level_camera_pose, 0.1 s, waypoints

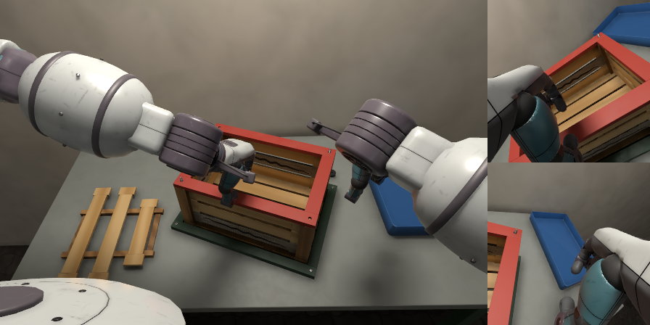R 241 509 427, -1 100 2, 74 0 67, 27, tips 24 26 133, 25 91 135, 9 54 93. L -31 547 464, 0 100 0, -38 0 -92, 27, tips 25 -26 133, 25 -91 135, 9 -54 93. Base. Camera 764, -2 71 71, 100 3 0
R560627357499600502574500567027t500500500i500500500m500500500 L492637366500600500462500408027t500500500i500500500m500500500 B500500500

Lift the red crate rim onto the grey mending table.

R560626354500600500578500563027i500501500 L492639365500600500462500408027i500499499 B501500500
